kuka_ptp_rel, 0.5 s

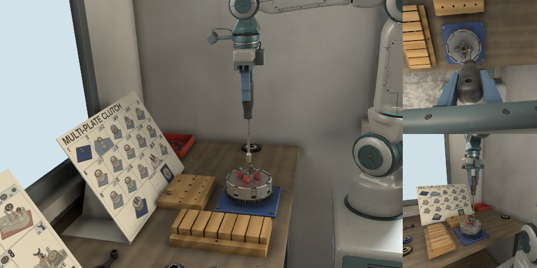R joints 35 -8 37 103 5 85 1, 401 46 1121, -1 -1 -100, 1 -100 1, 32. Torso joints 413. Base. Camera 230 1056 1402, 27 -90 -35, -96 -26 -6

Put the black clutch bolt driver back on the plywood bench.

PTP_REL {A1 -5.13, A2 3.79, A3 -0.67, A4 -2.70, A5 -1.95, A6 -0.69, A7 -28.78}
GRIP(21.2)
